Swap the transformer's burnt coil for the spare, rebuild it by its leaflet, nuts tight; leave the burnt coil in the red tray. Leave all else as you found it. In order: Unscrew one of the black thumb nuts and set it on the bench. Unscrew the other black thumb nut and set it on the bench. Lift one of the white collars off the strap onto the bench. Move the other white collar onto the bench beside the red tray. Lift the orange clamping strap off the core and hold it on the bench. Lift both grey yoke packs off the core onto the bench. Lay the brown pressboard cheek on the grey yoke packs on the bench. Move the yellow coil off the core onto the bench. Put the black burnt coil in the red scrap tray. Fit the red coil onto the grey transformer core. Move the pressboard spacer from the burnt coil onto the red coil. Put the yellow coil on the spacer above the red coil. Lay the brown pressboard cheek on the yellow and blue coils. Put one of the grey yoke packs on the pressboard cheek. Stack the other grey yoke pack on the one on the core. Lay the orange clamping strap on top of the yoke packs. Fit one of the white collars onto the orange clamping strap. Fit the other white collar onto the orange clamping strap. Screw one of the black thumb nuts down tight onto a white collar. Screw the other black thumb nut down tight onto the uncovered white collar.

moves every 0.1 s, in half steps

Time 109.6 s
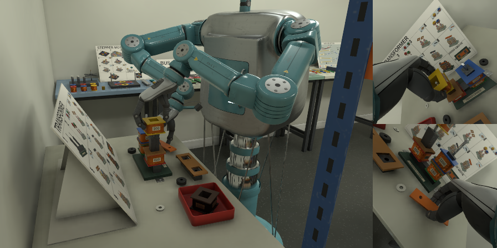C520 R484607493498600498420497440025t515526624i522566625m503566626e450526544 L480572449501600500592500538051t515487624i521422625m504421625e556542412

L500526500
hold
hold
hold
L500504500
L500510500502502500500
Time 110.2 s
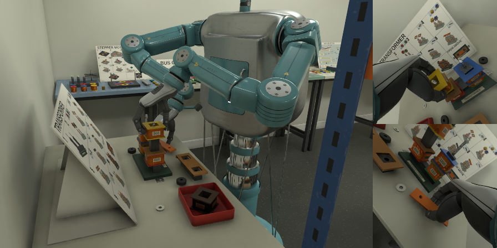C520 R484607493498600498420497440025t516526624i522566625m503566626e450526544 L480575449500600500592500538051t515487624i521422625m504421625e558544413

L500518500
L500522500
L500534500
L500544500
Rt500515496 L500538500e509512503
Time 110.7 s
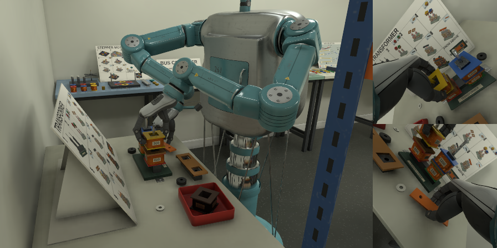C520 R484607493498600498420497440025t516526624i522566625m503566626e450526544 L480584449501600501593499538051t515487624i521422625m504421625e560547414

L500528500t501484498i500510499m500506499e506506501
L500514498t500495500i500503500m500502500e502502500
Lt500501500i500499500m500499500
Lt500501500i500499500
Lt500502500i500498500m500498500
Lt500502500i500498500m500497500
Lt500505500i500494500m500494500
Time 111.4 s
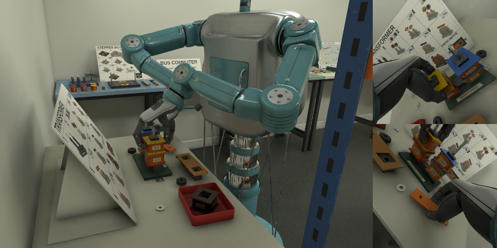C520 R484607493498600498420497440025t515526624i522566625m503566626e450526544 L480586449501600501593499538056t515490624i521419625m504419625e561548414

Lt500507500i500492500m500492500
Lt500505500
hold
hold
hold
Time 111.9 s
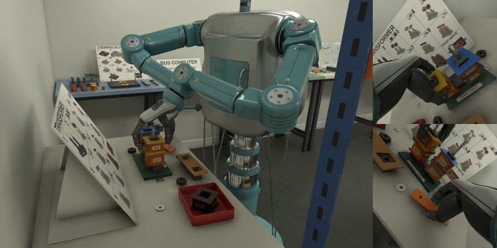C520 R484607493498600498420497440025t515526624i522566625m503566626e450526544 L480586449501600501593499538070t515496625i521411625m504411625e561548414

L500478502
L500454502
L498438500
L500432500t500497500i500503500m500503500
L508422501t500498500i500502500m500501500
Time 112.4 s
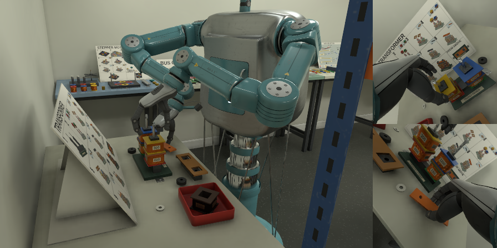C520 R484607493498600498420497440025t515526624i522566625m503566626e450526544 L480573449500600501593499538068t515495624i521413625m504412625e558544413

L521418505t500493500i500505500m500502500
L550438510t501500500i500501500e507472483
L578468516498498500500t500495500i500504500m500503500e529488479
L592496518t500500499i500499500m500502500e544506481
L590516518t499500500e550518484
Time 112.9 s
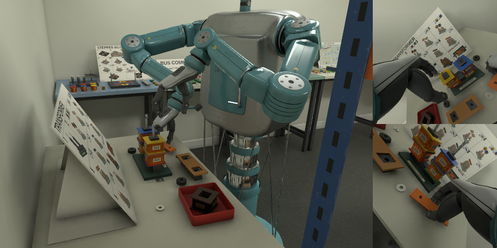C520 R484607493498600498420497440025t515526624i522566625m503566626e450526544 L496563452499600500592501538060t515491624i521416625m504415625e562539408

L575542510500498500500t500501500i500499500e555526489
L557564503e560532492
L536586496e564538498
L521602491500500500500e563538504
L512610488e560536509
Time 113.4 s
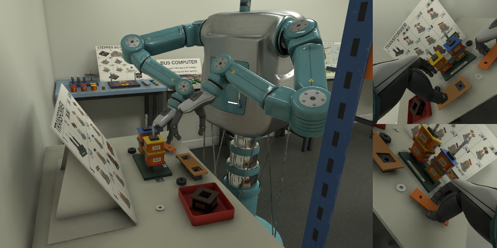C520 R484607493498600498420497440025t515526624i522566625m503566626e450526544 L508583452499600500592501539062t515492624i521415625m504415625e577548407

L510606488498498502500e553532512
L507588493
L504564497
L502534498
L500512498
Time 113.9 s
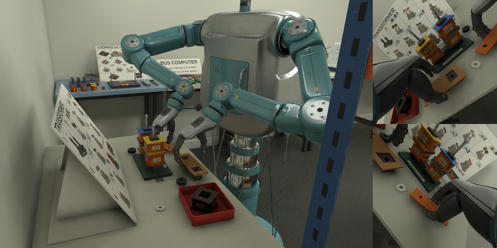C520 R484607493498600498420497440025t515526624i522566625m503566626e450526544 L509600450498600499592502540062t515492624i521415625m504415625e586554410

L500502500
hold
hold
L498508500
L498516500t500497500i500503500m500503500
L500518502t500495500i500505500m500505500
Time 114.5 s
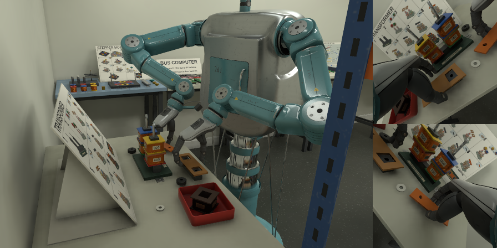C520 R484607493498600498420497440025t515526624i521566625m503566626e450526544 L508602451498600499592502540061t515491624i521415625m504415625e586555410

L500514500t500495500i500505500m500505500
L500510500t500495500i500505500m500505500
L500504500t500496500i500505500m500505500
Lt500496500i500505500m500505500
Lt500496500i500505500m500505500
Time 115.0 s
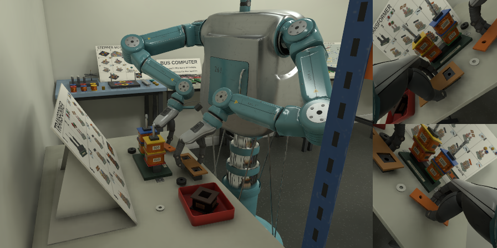C520 R484607493498600498420497440025t515526624i522566625m503566626e450526544 L508604451498600499592502540047t515485624i521423625m504423625e587555411

Lt500501500i500502500m500505500
Lt500498500m500501500
Lt500493499i500503499
L500496500t501487498i500506499m500501499
L500476500
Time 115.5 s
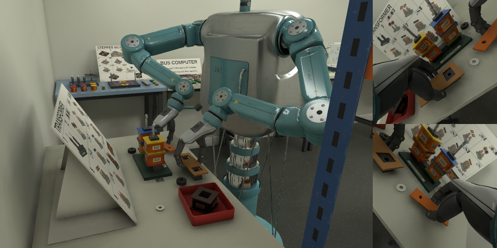C520 R484607493498600498420497440025t515526624i521566625m503566626e450526544 L509604451498600499592502540044t515484624i521425625m504424626e587555411

L496450501i499508499m500505499
L484428503t500490499e466476487
L471414507e445472489
L461408510
L457408511500502498500
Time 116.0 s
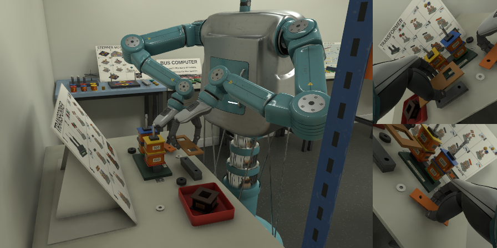C520 R484607493497600498420497440025t515526624i522566625m503566626e450526544 L503585452498600499592503540044t515484624i521426625m504425625e577550409

L455408511
L455410511
L447422513e429462509
L438438516500502500500e430464515
L424464518e431474527
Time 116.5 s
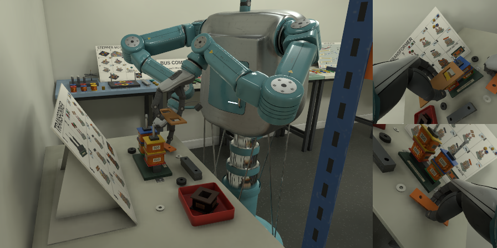C520 R484607493497600498420497440025t515526624i522566625m503566626e450526544 L490564455499600499592502539044t515484624i521426625m504425625e557541411

L416490522e437488535
L432518517500500502500e460502529
L459542511
L482558503
L496564501
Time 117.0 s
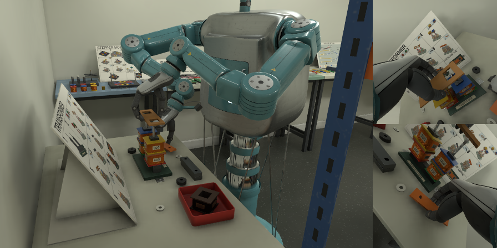C520 R484607493497600498420497440025t515526624i521566625m503566626e450526544 L476570459499600499592502538044t515484624i521426625m504425625e549542418

L500556500
L500544500
L500524500
hold
hold
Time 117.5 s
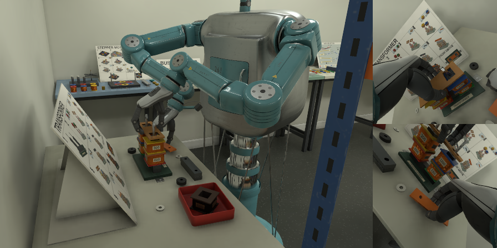C520 R484607493498600498420497440025t515526624i521566625m503566626e450526544 L476579459498600499592502538044t515484624i521426625m504425625e551547419

hold
L500506500500502500500
L498510500498502500500
L500514500
L500514500t500491499i500505499m500503499
L500510500t500497500i500502500m500501500
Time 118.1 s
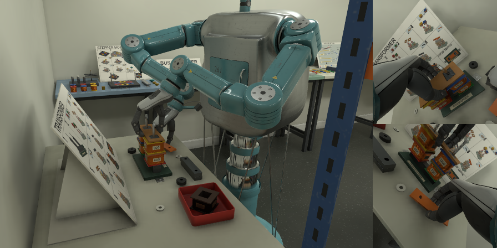C520 R484607493498600498420497440025t515526624i522566625m503566626e450526544 L476581459498600498593502537044t515484624i521426625m504425625e552548419

Lt500501500i500499500m500499500
Lt500501500
Lt500502500i500498500m500498500
Lt500502500i500497500m500497500
Lt500506500i500493500m500493500
Lt500506500i500491500m500492500
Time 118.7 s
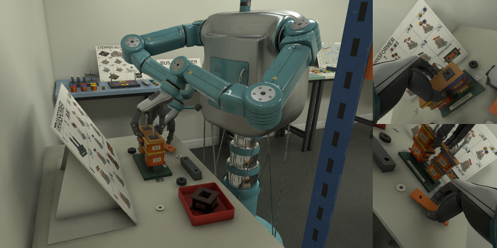C520 R484607493498600498420497440025t515526624i522566625m503566626e450526544 L476582459498600498593503537055t515489624i521420625m504419626e552548419

Lt500504500
hold
hold
hold
L500478500
L500452500
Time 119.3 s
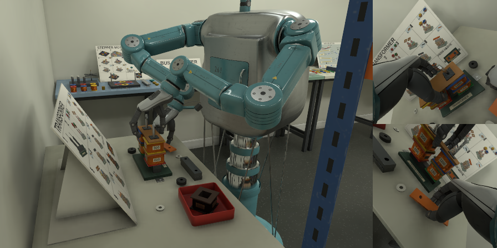C520 R484607493498600498420497440025t515526624i522566625m503566626e450526544 L476580459498600498593503537062t515492624i521414625m504415625e552548419

L502428500e480462491
L508418497t500496500i500503500m500503500
L531426491t500494500i500509500m500509500
L556452485i500511500m500507500
L576488480t500495500i500505500m500505500
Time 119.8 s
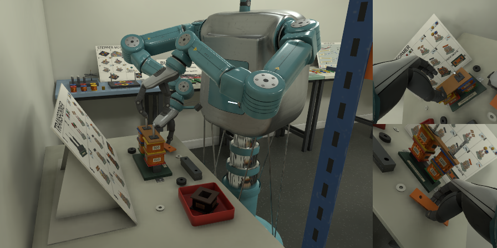C520 R484607493498600498420497440025t515526624i522566625m503566626e450526544 L482563457498600498593503537050t515487624i521422625m504422626e551540415

L584520478t500496500i500504500m500504500
L576554482t500496500
L560580484500498500500t500496500
L551596488t500495499i500504499m500502499e579534489
L549600488t500499500i501500500m500500499e580530493
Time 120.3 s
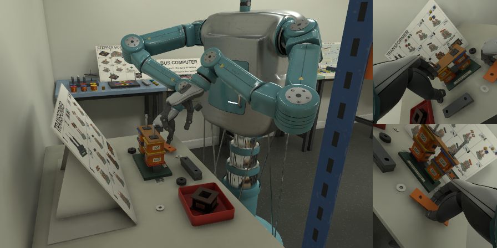C520 R484607493498600498420497440025t515526624i521566625m503566626e450526544 L499578453497600498592503538040t515481624i521426625m504426625e571547409

L549600488t500499500e579528497
Rt500515496i499490497m501493498 L545594489m500499500e571526503
L529578491i500499500e552520506
L514560496e530516507
L504534499e511510504
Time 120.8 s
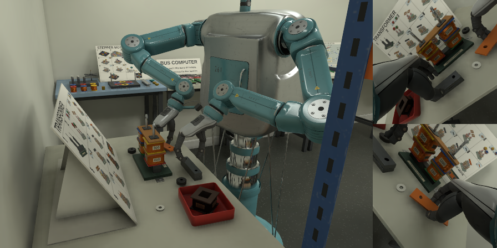C520 R484607493498600498420497440025t514526624i521565625m504566626e450526544 L509600450497600498592503538040t515480624i521426625m504425625e586553410

hold
hold
hold
L500500500
L500506500
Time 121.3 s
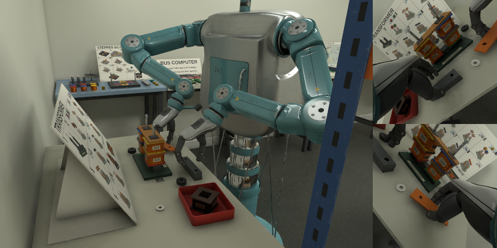C520 R484607493498600498420497440025t514526624i521565625m504566626e450526544 L509601450497600498592503538040t515480624i521425625m504425625e587554410

L500516500
L500522500t500495500i500504500m500504500
L498520500
L500514500i500504500m500504500
L500506500t500496500i500504500m500504500
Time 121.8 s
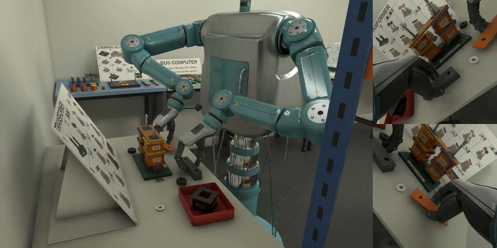C520 R484607493498600498420497440025t514526624i521565625m504566626e450526544 L509606450497600498592503538031t515476624i521430625m504430625e587555411

Lt500496500i500504500m500504500
Lt500496500i500504500m500504500
Lt500496500i500504500m500504500
Lt500501500i500504500m500504500
Li500502500m500501500
Lt501491498i500504499m500501500
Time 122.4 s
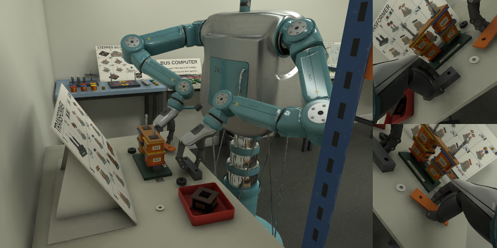C520 R484607493498600498420497440025t514526624i521565625m504566626e450526544 L508606450497600498592503538024t515474625i521435625m504435625e587555411

L500486500t501481494i499509497m500503498
L500460500t502474492i499513496m500506498
L488430502t502477492i499514495m501507497
L475410506t502478493i499515495m501508497e452474490
L461400510e434470492
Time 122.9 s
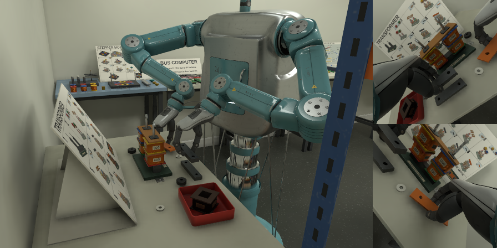C520 R484607493497600498420497440025t514526624i521565625m504566626e450526544 L505591451497600498592503538021t515470624i521435625m504434625e583552409

L456398513e424468496
L456398513e423468500
L455400511e422464505
L447410513e421464511
L438426516e422464517
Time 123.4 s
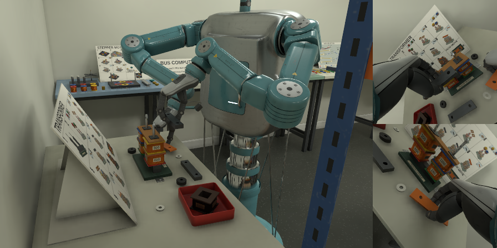C520 R484607493497600498420497440025t514526624i521565625m504566626e450526544 L493566454498600499592503538020t515470624i520435625m504434625e563543410

Rt502515496 L424448520e425470524
L412472522e428478534
L424500518e449492533
L457524511e481508519
L486530504e501514506
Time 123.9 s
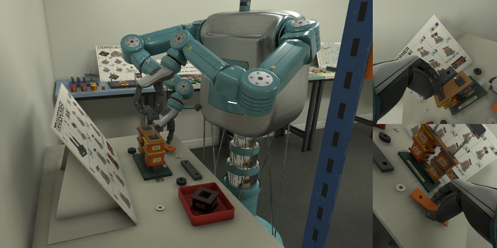C520 R484607493498600498420497440025t515526624i521565625m504566626e450526544 L476564458498600498592502538020t515470624i520435625m504434625e548539417

hold
L500504500
hold
hold
L502502500500502500500
L502506502
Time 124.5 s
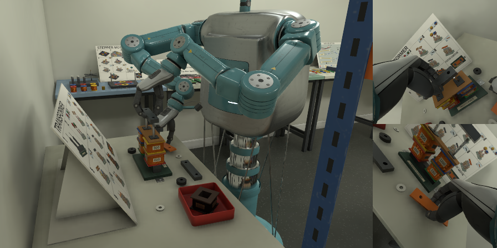C520 R484607493498600498420497440025t515526624i521565625m504566626e450526544 L476566458497600498593503538020t515470624i520435625m504434625e548540417

L502508502
L500508500
hold
hold
hold
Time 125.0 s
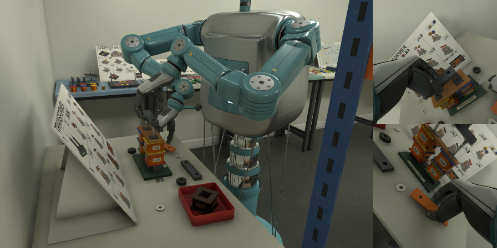C520 R484607493498600498420497440025t515526624i521565625m504566626e450526544 L476568459498600498593503537020t515470624i520435625m504434625e549541417

L502506500500500498500
L502512500
L502510500
L500504500
L502502500
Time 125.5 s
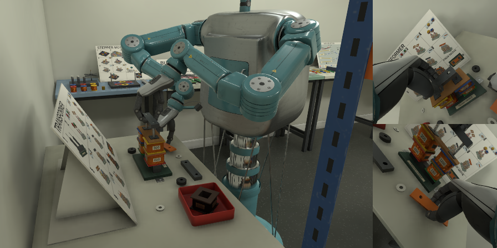C520 R484607493498600498420497440025t515526624i521565625m504566626e450526544 L476570459498600498593502537020t515470624i520435625m504434625e549542417

L502502502
L500502502
L498502502
L498504500
hold
L500506498
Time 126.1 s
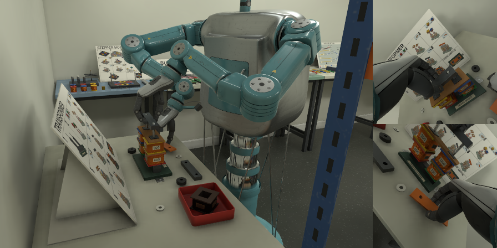C520 R484607493498600498420497440025t515526624i521565625m504566626e450526544 L476571459498600498593502537020t515470624i520435625m504434625e549543418

L500506500
L500518500
L500532500
L502534500
L502526500t502484495i500511497m500506498
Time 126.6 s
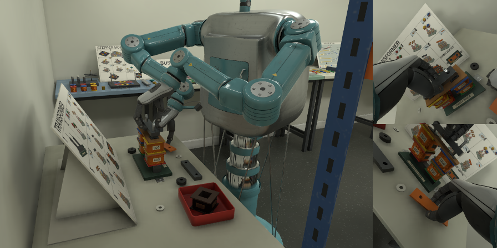C520 R484607493498600498420497440025t515526624i521565625m504566626e450526544 L476577459498600498593502537020t515470624i520435625m504435625e551546418

L500514500t501494499i500504499m500502499
Lt500501500i500499500m500499500
Lt500501500
Lt500501500i500498500m500498500
Rt500515496m500493497 Lt500502500i500498500m500497500
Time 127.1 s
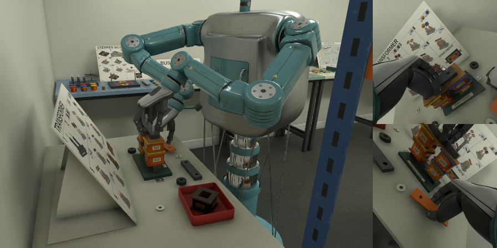C520 R484607493498600498420497440025t515526624i521565625m504566626e450526544 L476578459498600498593502537025t515473624i521433625m504433625e552547418

Lt500506500i500494500m500494500
Lt500509500i500493500m500494500
Lt500506500
hold
hold
hold
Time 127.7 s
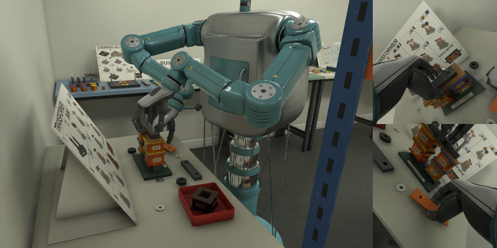C520 R484607493498600498420497440025t515525624i521565625m503565626e450526544 L476579459498600498593502537039t515480624i521426625m504426625e552547418

hold
hold
L500478500
L502454500
L504432499e481464493
L512426496e484460488
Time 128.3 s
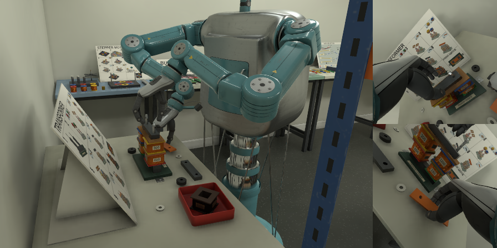C520 R484607493498600498420497440025t515525624i521565625m503565626e450526544 L477568458498600498593502537040t515480624i521426625m504426625e550543417

L541442489
L570470481
L584508478
L578540479500498500500
L564572484
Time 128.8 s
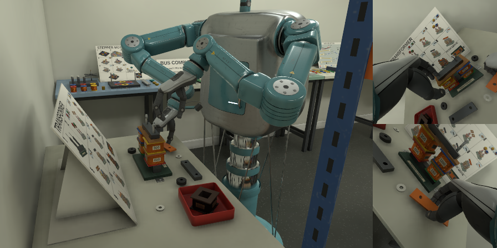C520 R484607493498600498420497440025t515525624i521565625m503565626e450526544 L494568454497600498592503538040t515480624i521425625m504426625e560542410

L551592488
L545600489e578536494
L543602489e576530496
L543600489500498502500e573526500
L539596490
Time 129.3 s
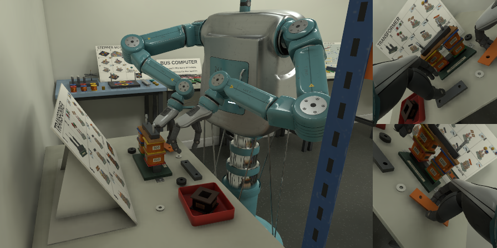C520 R484607493498600498420497440025t515525624i521565625m503565626e450526544 L506594451497600498592503539040t515480624i521425625m504426625e580551409

L527580494
L514560498
L504534499
hold
hold
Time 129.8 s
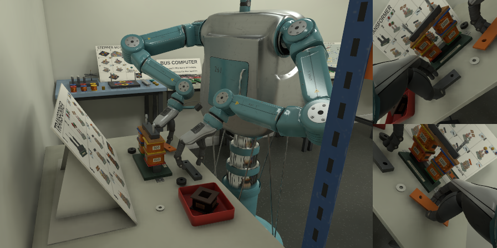C520 R484607493498600498420497440025t515525624i521565625m503565626e450526544 L509605450497600498592503539040t515480624i521425625m504426625e587555411

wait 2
L500510500
L500520502502502500500t500496500i500503500m500502500
L502522502t500494500i500505500m500504500
L502516498m500504500
L500510500t500495500i500505500m500504500
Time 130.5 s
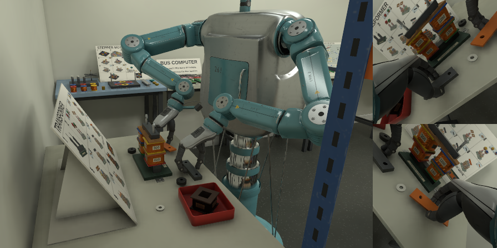C520 R484607493498600498420497440025t515525624i521565625m503565626e450526544 L509608450497600499592503538031t515476624i521430625m504429625e588556411

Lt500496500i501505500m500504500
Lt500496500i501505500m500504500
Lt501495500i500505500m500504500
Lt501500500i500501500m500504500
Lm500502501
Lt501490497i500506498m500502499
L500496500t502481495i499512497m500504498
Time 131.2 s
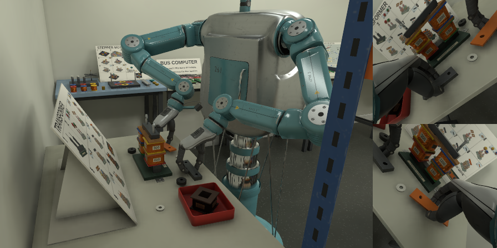C520 R484607493498600498420497440025t515525624i521565625m503565626e450526544 L509609451497600499592503538023t515473624i521435625m504435626e588556411

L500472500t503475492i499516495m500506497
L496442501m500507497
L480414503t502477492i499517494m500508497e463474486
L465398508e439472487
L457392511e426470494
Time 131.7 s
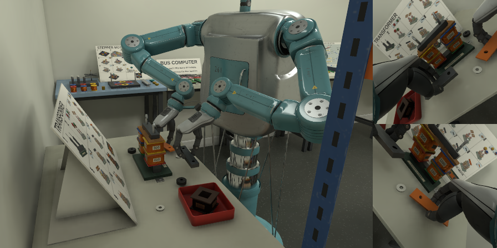C520 R484607493497600498420497440025t515525624i521565625m503565626e450526544 L505593451497600499592503538019t515470624i521436625m504436624e582552409

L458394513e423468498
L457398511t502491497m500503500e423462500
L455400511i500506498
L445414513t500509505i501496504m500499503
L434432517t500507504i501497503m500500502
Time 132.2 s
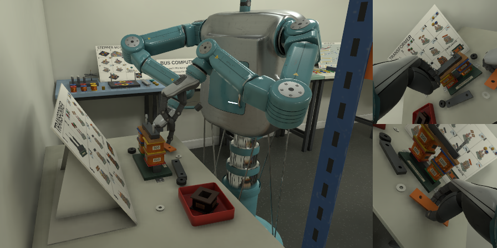C520 R484607493497600498420497440025t515525624i521565625m503565626e450526544 L493567454497600499592503538000t515456621i521445623m504443623e562543410

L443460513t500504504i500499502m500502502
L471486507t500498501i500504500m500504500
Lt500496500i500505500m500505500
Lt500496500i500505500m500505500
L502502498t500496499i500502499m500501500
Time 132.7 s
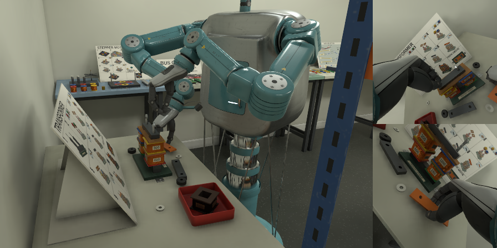C520 R484607493497600498420497440025t515525624i521565625m503565626e450526544 L486562456497600499592503538000t515459624i521447626m504447625e554540413

L512514488500504500500t500502499i500497499m500495500
L526528474500508500500t500513500i500486500m500485500
L544544458500512500500t500521500i501480500m500481500
L553556449500514500500t500520500i500482500m500483500
L555564449500514500500
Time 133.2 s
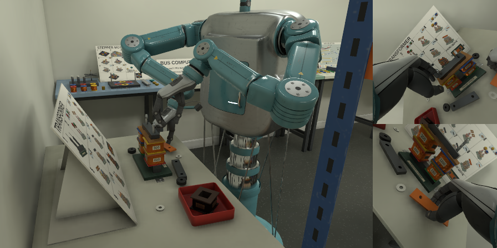C520 R484607493498600498420497440025t515525624i521565625m503565626e450526544 L494570448497600499595503531031t515475624i522430625m504430625e569543407

L549568452500514500500
L537578464500510500500t500502500
L523588478500506500500e557516501
L511594490e534524511
L503592495e521530517
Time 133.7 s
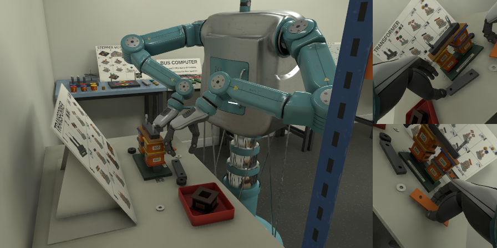C520 R484607493498600498420497440025t515525624i521565625m503565626e450526544 L502591440497600500597503523041t515481624i521426625m504426625e588547405

L502578500e511528516
L500558502
L500532500
L500512500
hold
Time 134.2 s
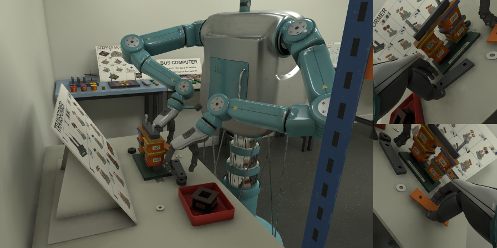C520 R484607493498600498420497440025t515525624i521565625m503565626e450526544 L502604440497600499597503523041t515481624i521426625m504426625e590552408

hold
L498510500
L498520500t500497500i500502500m500503500
L498522500t500495500i500504500m500505500
L500518500
